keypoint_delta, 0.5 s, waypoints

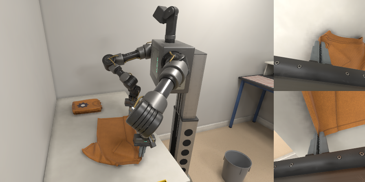R -34 689 1169, -13 99 -2, -98 -13 -17, 3. L 41 689 732, -13 99 -3, -98 -13 -16, 3. Base. Camera 730, 1 39 92, 100 -2 0

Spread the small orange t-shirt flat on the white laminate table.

R520518503515501503506502501 L519519502516503504507500503 B500500500
